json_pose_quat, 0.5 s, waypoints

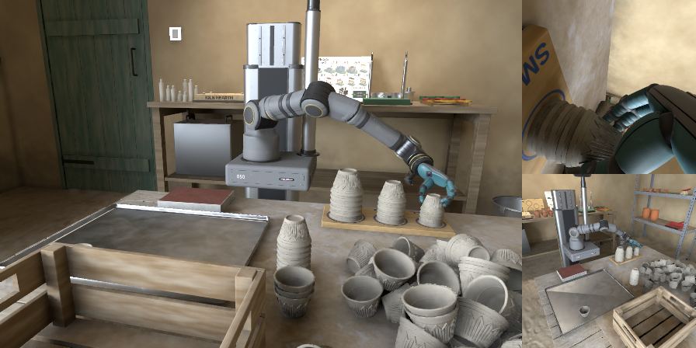R 335 528 77, 79 -28 -55, 38 92 8, 40, tips 11 11 105, 18 65 106, 3 62 106. Base. Camera 1308 284 379, -94 -21 -25, -22 97 0
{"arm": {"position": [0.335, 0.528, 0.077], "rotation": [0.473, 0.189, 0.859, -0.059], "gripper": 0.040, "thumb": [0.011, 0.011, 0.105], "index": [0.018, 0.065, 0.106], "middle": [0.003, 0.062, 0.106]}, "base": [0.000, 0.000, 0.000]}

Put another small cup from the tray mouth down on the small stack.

{"arm": {"position": [0.349, 0.495, 0.130], "rotation": [0.429, 0.252, 0.864, -0.076], "gripper": 0.054, "thumb": [0.012, 0.003, 0.105], "index": [0.018, 0.073, 0.106], "middle": [0.003, 0.073, 0.106]}}
